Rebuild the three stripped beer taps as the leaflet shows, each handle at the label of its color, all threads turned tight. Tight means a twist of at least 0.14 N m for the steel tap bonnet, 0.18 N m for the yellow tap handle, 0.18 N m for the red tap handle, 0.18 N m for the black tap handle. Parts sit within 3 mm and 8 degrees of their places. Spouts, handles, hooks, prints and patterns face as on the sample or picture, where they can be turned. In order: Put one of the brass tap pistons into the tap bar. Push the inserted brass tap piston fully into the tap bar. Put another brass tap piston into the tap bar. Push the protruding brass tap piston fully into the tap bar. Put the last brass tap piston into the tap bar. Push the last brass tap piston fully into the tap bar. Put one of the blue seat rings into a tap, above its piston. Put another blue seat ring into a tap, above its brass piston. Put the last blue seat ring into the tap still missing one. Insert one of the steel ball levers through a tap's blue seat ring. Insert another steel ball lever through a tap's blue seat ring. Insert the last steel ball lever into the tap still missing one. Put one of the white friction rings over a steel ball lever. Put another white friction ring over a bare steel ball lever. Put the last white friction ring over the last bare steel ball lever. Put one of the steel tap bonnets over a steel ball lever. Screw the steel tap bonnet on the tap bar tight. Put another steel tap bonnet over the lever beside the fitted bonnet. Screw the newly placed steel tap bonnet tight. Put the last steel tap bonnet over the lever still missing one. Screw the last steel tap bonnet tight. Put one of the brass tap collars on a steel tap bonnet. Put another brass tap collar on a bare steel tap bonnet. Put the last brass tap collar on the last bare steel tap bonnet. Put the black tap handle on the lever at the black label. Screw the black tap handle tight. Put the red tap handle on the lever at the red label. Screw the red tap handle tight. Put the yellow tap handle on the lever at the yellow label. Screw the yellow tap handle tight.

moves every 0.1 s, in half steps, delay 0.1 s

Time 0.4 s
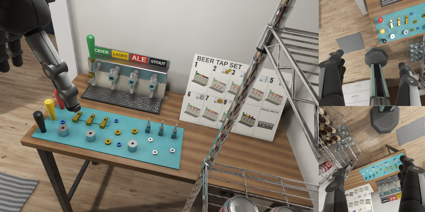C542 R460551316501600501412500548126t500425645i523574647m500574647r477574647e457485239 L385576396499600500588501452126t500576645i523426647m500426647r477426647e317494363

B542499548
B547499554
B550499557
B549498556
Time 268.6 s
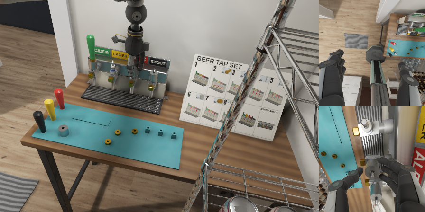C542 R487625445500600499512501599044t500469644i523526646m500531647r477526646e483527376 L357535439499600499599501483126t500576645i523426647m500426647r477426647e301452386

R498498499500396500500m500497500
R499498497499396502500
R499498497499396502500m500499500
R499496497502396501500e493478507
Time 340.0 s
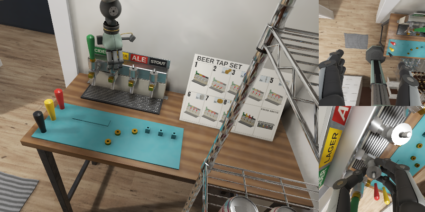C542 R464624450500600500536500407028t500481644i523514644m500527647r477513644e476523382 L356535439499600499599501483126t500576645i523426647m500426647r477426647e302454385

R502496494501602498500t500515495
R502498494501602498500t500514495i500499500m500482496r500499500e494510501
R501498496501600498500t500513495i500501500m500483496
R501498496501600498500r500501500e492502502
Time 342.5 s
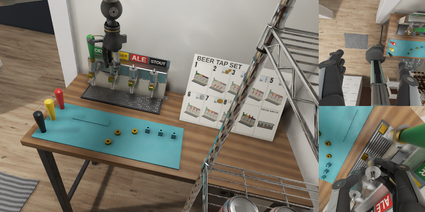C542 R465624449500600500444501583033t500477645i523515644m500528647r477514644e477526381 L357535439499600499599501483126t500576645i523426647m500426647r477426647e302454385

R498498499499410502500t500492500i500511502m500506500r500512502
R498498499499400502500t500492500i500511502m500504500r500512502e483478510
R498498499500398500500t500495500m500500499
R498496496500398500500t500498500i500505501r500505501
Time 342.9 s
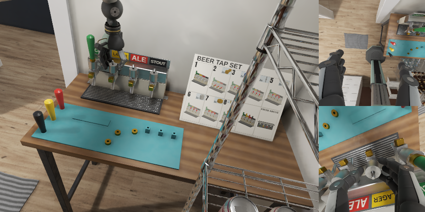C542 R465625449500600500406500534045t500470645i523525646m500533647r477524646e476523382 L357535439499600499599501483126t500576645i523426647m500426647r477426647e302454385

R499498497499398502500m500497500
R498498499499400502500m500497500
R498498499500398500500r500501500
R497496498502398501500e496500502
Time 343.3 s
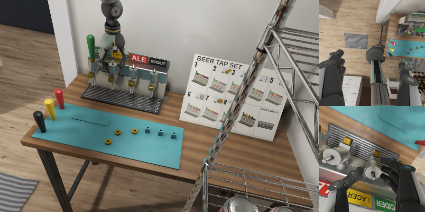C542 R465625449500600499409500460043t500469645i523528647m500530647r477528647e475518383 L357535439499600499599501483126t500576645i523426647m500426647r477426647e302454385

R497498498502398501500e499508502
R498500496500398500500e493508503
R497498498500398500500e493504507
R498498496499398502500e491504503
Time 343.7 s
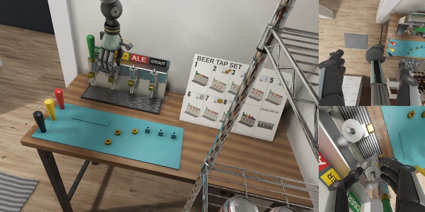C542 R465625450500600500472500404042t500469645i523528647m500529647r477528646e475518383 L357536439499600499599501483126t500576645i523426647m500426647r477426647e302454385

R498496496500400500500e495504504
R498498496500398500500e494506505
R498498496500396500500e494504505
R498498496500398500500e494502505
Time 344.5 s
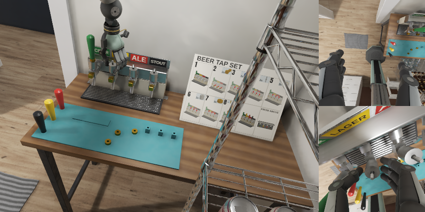C542 R464624449500600500595500467042t500469645i523528647m500529647r477528646e475517383 L357535439499600499599501483126t500576645i523426647m500426647r477426647e302454385

R499498497500480500500
hold
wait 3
Rt500504500i500496500m500496500r500497500
Rt500507500i500495500m500493500r500495500
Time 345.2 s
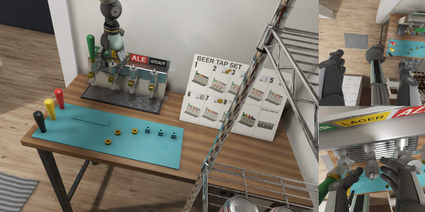C542 R464625449500600500597500476042t500469645i523528647m500529647r477528646e474516383 L357535439499600499599501483126t500576645i523426647m500426647r477426647e302454385

R498496496500502500500t500505500i500495500m500495500
R497498498500504500500t500505500i500495500m500495500r500495500
R497498498500508500500t500505500i500495500m500500499r500495500
R497498498500516500500t500501500r500495500
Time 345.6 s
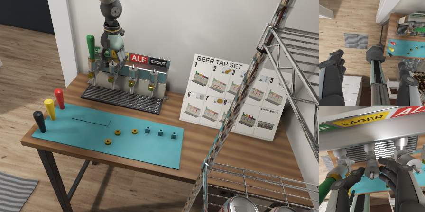C542 R464624449500600500597500474033t500475645i523523647m500525647r477523646e474516383 L357535439499600499599501483126t500576645i523426647m500426647r477426647e302454385

R497498498502532501500t500506498i500498499m500494498r500498499
R498498499501550498500t500513495i500495498m500490498r500496498
R498498499501572498500t500516494i500494497m500488497r500495498
R500498500501590498500
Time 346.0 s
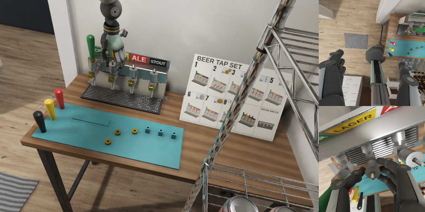C542 R464624449500600500584500446030t500478644i523517645m500526647r477518645e475519383 L356535439499600499599501483126t500576645i523426647m500426647r477426647e302454385

R501498498500598500500t500514495i500496499m500486497r500496499
R501498498500600500500t500514495i500497500m500484496r500497499
R502498497500602500500t500516494i500496499m500483495r500497499
R502498497501600498500i500496499m500482495
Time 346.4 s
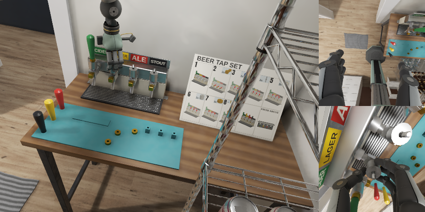C542 R464625450500600500535500406029t500480644i523514644m500526647r477514644e476523382 L356535439499600499599501483126t500576645i523426647m500426647r477426647e302454385

R502498497501600498500r500498500
R502498497501600498500e493514500
R502498494500600500500
R502498494500600500500e492502504
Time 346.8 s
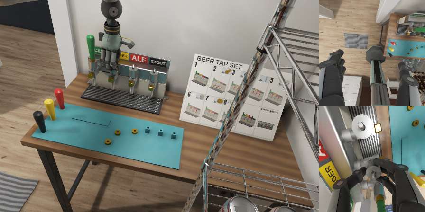C542 R465625450500600500453500412028t500480644i523512644m500526647r477512644e476527381 L356535439499600499599501483126t500576645i523426647m500426647r477426647e302454385

R502498494501602498500t500514495i500499500m500482496
R499498494501600498500e494500501
R499498494501600498500t500513496m500482496r500501500e492496504
R499498494501598498500t500512496m500483496
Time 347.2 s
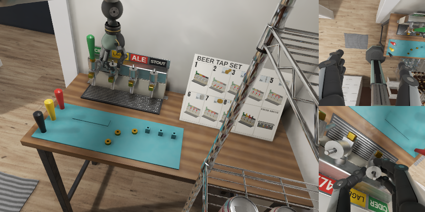C542 R466625450500600500408500460028t500480644i523512644m500526647r477512644e477527381 L356535439499600499599501483126t500576645i523426647m500426647r477426647e302454385

R499498494501600498500i500499500m500485496e494502505
R499498494500600500500t500511496i500501500m500486497r500502501
R499498494501600498500t500510497m500487497e495500504
R499498494501602498500m500486497e495496504
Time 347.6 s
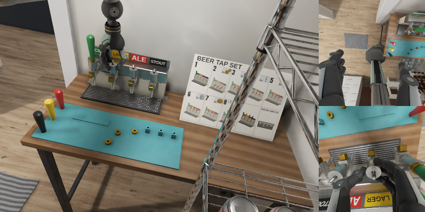C542 R466625449500600500406500533029t500480644i523512644m500526647r477513644e477527381 L357535439499600499599501483126t500576645i523426647m500426647r477426647e302454385

R496498495501600498500t500509497m500485496
R498500496500592500500r500501500e492506504
R498500496500558500500t500509497
R499498497498522499500t500508497m500487497r500501500
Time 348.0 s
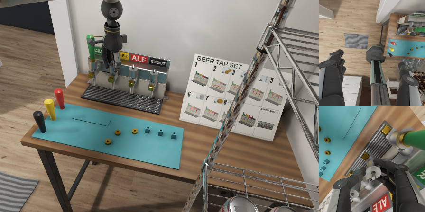C542 R465625448500600500457500590029t500479645i523513644m500526647r477514645e478527380 L356535439499600499599501483126t500576645i523426647m500426647r477426647e302454385

Rm500486497
hold
Rt500507498m500490498
Rt500503499m500497499
R499498497500498500500t500499500m500501500
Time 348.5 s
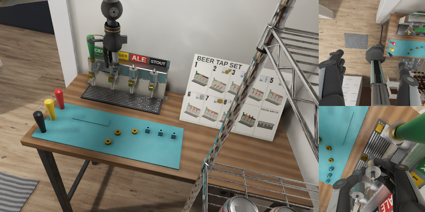C542 R465625448500600499461501592029t500479645i523513644m500526647r477515645e477527381 L356535439499600499599501483126t500576645i523426647m500426647r477426647e302454385

R499500497500494500500i500501500r500501500
R498500499500490500500t500499500m500501500
R498498499500476500500t500499500i500502500m500501500r500502500
R498498499500458500500t500497500i500504500m500503500r500504500
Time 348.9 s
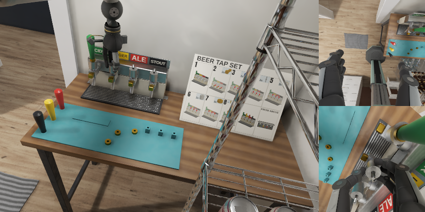C542 R465625449500600499455501589033t500477645i523514644m500528647r477516645e477527381 L356535439499600499599501483126t500576645i523426647m500426647r477426647e302454385

R498498499500432500500t500493500i500512501m500506500r500510501
R498496499502410501500t500493500i500513502r500510502
R498496499500400500500t500495500i500510502m500502500r500508502e486478510
R499498497500398500500m500499499r500505501
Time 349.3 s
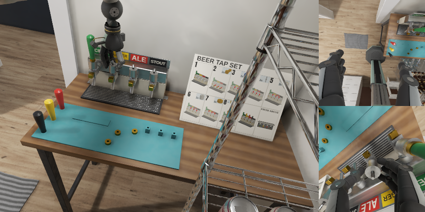C542 R465625449500600500420500560042t500472645i523523645m500532647r477523646e477525381 L357535439499600499599501483126t500576645i523426647m500426647r477426647e302454385

R498498499500398500500m500497500
R498498499500398500500m500497500
R498498499499398502500m500497500
R498498496499398502500
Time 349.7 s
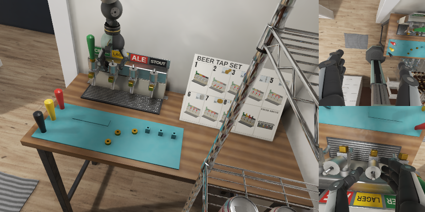C542 R465625449501600500401501487043t500470645i523528646m500531647r477528647e475520383 L356535439499600499599501483126t500576645i523426647m500426647r477426647e302454385

R497496498500398500500e491500506
R497498498500400500500e492510504
R499500497500400500500
R497498498500398500500e493502507
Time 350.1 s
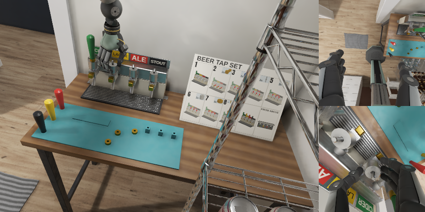C542 R465625449500600500438500422041t500470645i523528646m500529647r477528647e475518383 L356535439499600499599501483126t500576645i523426647m500426647r477426647e302454385

R497496498500396500500e495508504
R498498496499398502500e495510504
R498498496499398502500
R498498496500398500500e494502505
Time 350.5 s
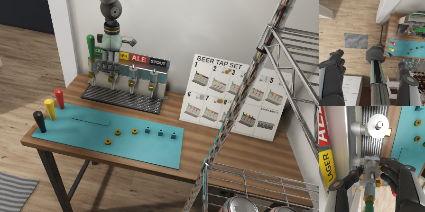C542 R465625450500600500520500402041t500470645i523528646m500529647r477528647e474517383 L356536439499600499599501483126t500576645i523426647m500426647r477426647e302454385

R498496496500400500500e495506504
R499498494499400502500e495508504
R498500496499398502500e496506502
R498498496502404501500 Le507500505
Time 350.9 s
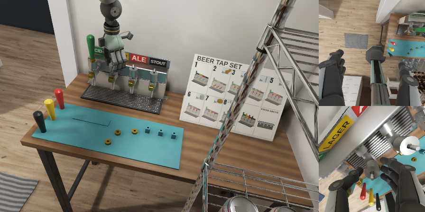C542 R464625449500600500582500443041t500470645i523528646m500529647r477528647e475518383 L356535439499600499599501483126t500576645i523426647m500426647r477426647e302455384

R499496494500440500500e494500505
hold
hold
hold
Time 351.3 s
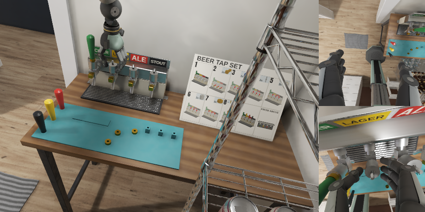C542 R464625449500600500597500476041t500470645i523528646m500529647r477528647e475517383 L356535439499600499599501483126t500576645i523426647m500426647r477426647e302454385

hold
hold
Rt500504500i500497500m500496500r500496500
R497498498t500507500i500493500m500492500r500492500
R497498498500502500500t500510500i500490500m500490500r500490500
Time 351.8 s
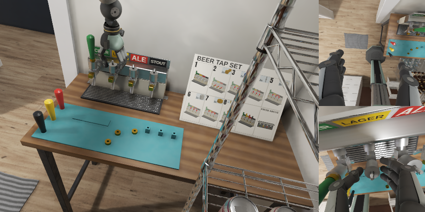C542 R464625449500600500597500476038t500471645i523527646m500527647r477526647e475517383 L356535439499600499599501483126t500576645i523426647m500426647r477426647e302454385

R497498498500504500500t500511500i500489500m500489500r500494500
R497498498500508500500t500503500i500495500m500500499r500494500
R497498498500514500500t500502499i500499500m500497499r500498500
R496500499500532500500t500514495i500496498m500489496r500494498
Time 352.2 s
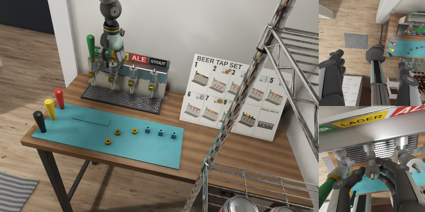C542 R464625449500600500595500469031t500477646i523517647m500526648r477517647e475518383 L357535439499600499599501483126t500576645i523426647m500426647r477426647e302454385

R497498501500550500500t500525488i500489495m500481494r500488495
R497498501503572499500t500533483i500484494m500475492r500484493
R502498501501590498500i500488495m500473491
R503496499500598500500m500470490r500494498
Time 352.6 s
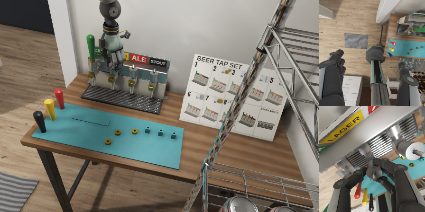C542 R464625450500600500567500426027t500482644i523510644m500527648r477505642e475522383 L356535439499600499599501483126t500576645i523426647m500426647r477426647e302454385

R504496498501600498500i500492497m500470489r500500501
R504496498501602498500t500527486i500496499r500502502
R502496497503600499500t500526487i500497499m500470490r500502501
R503498495503602499500t500524488m500471490
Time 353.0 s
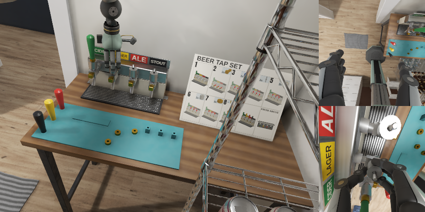C542 R464625451500600500508500400027t500483644i523508643m500527648r477505643e475525382 L356535439499600499599501483126t500576645i523426647m500426647r477426647e302454385

R503498495502600501500t500523489i500498499r500502501e496510502
R502498494501600498500m500472490r500503501
R502498494501600498500t500522489e495500504
R500498493501602498500t500522490m500472491
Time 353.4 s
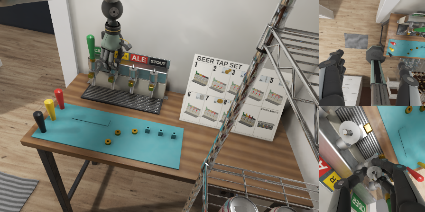C542 R466625450500600500430500428027t500482644i523508643m500527648r477506643e476527382 L357535439499600499599501483126t500576645i523426647m500426647r477426647e302454385

R500496493501600498500e496500502
R500498493501600498500e496496499
R498498492501600498500i500499500r500501501
R497498493501600498500e494500505
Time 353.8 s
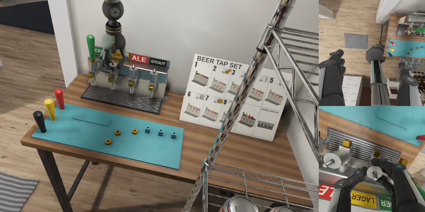C542 R466625449500600500401500486028t500482644i523506643m500528648r477509644e477527381 L357535439499600499599501483126t500576645i523426647m500426647r477426647e302454385

R496498495501602498500i500503502m500471490r500495499
R495498494501602498500e496500502
R493498495500604500500t500519491i500507503m500476493r500495498e492498504
R495498497500604500500m500471490e492500504
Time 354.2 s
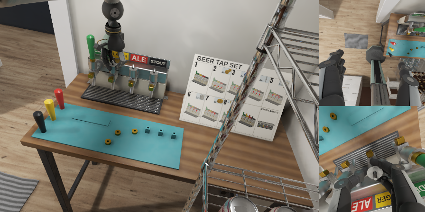C542 R466625448500600500424500565028t500483644i523505643m500529648r477509645e478527380 L357535439499600499599501483126t500576645i523426647m500426647r477426647e302454385

R494498498501596498500t500517492i500507502m500472490r500497498e492498504
R496498499501562498500m500473492r500498499
Rm500471490
R497496501500506500500t500518492i500504501r500497499
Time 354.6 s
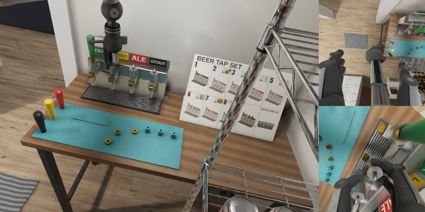C542 R465625448500600500460500592028t500483644i523507643m500529648r477509644e478526380 L356535439499600499599501483126t500576645i523426647m500426647r477426647e302454385

Ri500503501m500471490
Rt500514494i500502501m500477493
Rt500505498i500501500m500492498r500499499
Rt500499500m500501500r500501500
hold
Ri500502501m500501500r500501500
Rt500499500i500503501r500502500
Rt500497500i500506501m500503500r500504500
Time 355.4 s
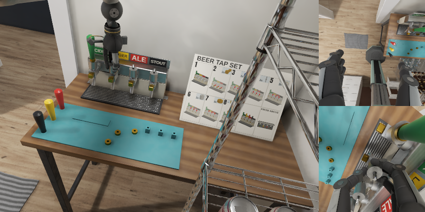C542 R465625448500600499461501592032t500481644i523506643m500531648r477510644e478526380 L357535439499600499599501483126t500576645i523426647m500426647r477426647e302454385

Rt500492500i500515502m500506499r500513501
Rt500489500i500526503m500507499r500521502
Ri500528503m500504499r500524502
Rt500494501i500518502m500500499r500512502
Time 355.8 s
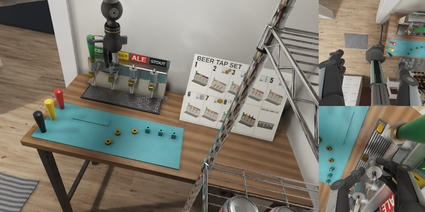C542 R465625448500600500461500592045t500473644i523523645m500536647r477524645e478526380 L356535439499600499599501483126t500576645i523426647m500426647r477426647e302454385

R499498497i500503501m500497500r500502501
Ri500496501m500497500
Ri500495500m500497500r500497500
Rm500497500
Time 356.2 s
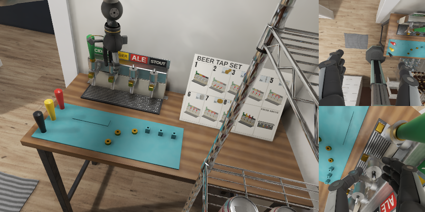C542 R465625448500600500461500592047t500469645i523531647m500534647r477531647e478526380 L356535439499600499599501483126t500576645i523426647m500426647r477426647e302454385

Rm500496500
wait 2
R498494496500498500500
R498480496500490500500
R499464497500482500500
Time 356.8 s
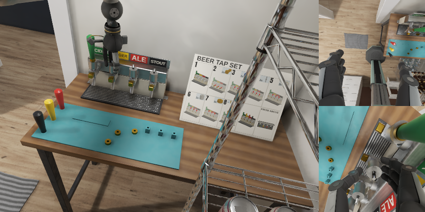C542 R465625448500600500460500592044t500469645i523530646m500530647r477530647e478526380 L357535439499600499599501483126t500576645i523426647m500426647r477426647e302454385

R499448497500474500500e498458503
R502440497500468500500e499446504
R515450496500464500500
R530472491500464500500
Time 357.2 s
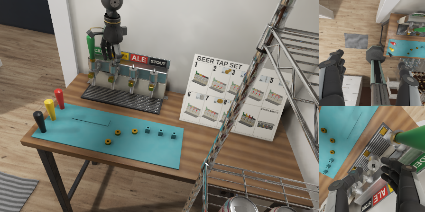C542 R466613448500600500441500581044t500469645i523530646m500530647r477530647e480516379 L356535439499600499599501483126t500576645i523426647m500426647r477426647e302454385

R546486490500464500500
R554494491500464500500
R556498490500464500500
R554498488500464500500
